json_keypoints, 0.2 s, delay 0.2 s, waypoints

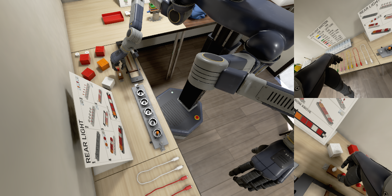R 429 -307 63, 0 0 -100, 96 -29 0, 11, tips 15 28 124, 15 65 125, 6 44 74, -10 40 66, -21 39 59. L 401 437 299, 0 0 -100, -100 0 0, 96, tips 15 12 123, 21 -106 124, 4 -106 125, -13 -107 122, -28 -104 102. Base. Camera 693 272 792, -33 -36 -87, -79 61 4
{"right": {"points": [428.6, -306.7, 183.3, 413.8, -302.1, 63.3, 443.3, -311.1, 63.3], "thumb": [14.9, 28.3, 124.5], "index": [15.3, 65.0, 125.1], "middle": [6.1, 43.5, 74.0], "ring": [-9.7, 40.4, 66.0], "little": [-21.4, 39.0, 59.4]}, "left": {"points": [400.9, 437.0, 419.3, 342.6, 437.2, 299.4, 458.6, 437.1, 299.2], "thumb": [15.1, 12.0, 123.1], "index": [21.1, -105.7, 124.2], "middle": [4.0, -106.2, 125.3], "ring": [-12.5, -106.9, 121.5], "little": [-28.1, -104.4, 102.2]}, "base": [0.0, 0.0, 0.000]}

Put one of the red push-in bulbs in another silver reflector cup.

{"right": {"points": [424.9, -335.9, 181.5, 409.3, -331.4, 61.6, 439.2, -340.6, 61.5], "thumb": [14.6, 27.9, 124.3], "index": [15.0, 65.5, 125.2], "middle": [6.0, 43.4, 74.0], "ring": [-9.5, 40.3, 66.3], "little": [-21.5, 38.9, 59.7]}, "left": {"points": [401.1, 437.8, 418.9, 342.9, 438.0, 299.0, 458.9, 437.9, 298.8]}, "base": [-0.2, 0.0, 0.000]}
